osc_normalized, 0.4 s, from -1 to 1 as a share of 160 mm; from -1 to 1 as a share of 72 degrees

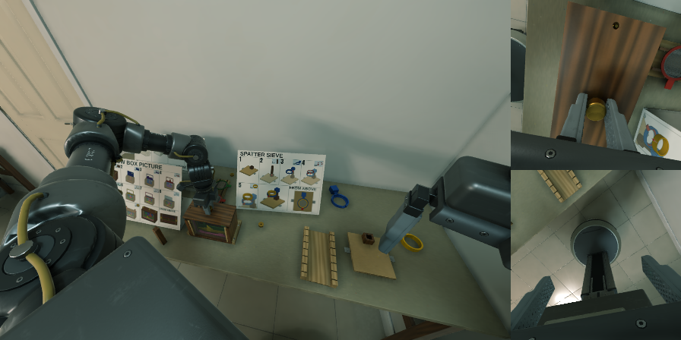R 309 -73 567, 0 0 -100, 0 -100 0, 110. L 406 487 159, 0 0 -100, 91 41 0, 23. Base. Head 36 40. Camera 120 50 781, 62 44 -65, 58 -81 0

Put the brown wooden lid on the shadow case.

[0.000, 0.000, 0.000, 0.000, 0.000, 0.000, -1.00, 0.000, 0.000, -0.072, 0.000, 0.000, 0.000, 1.00, 0.000, 0.000, 0.000, 0.000, 0.000]
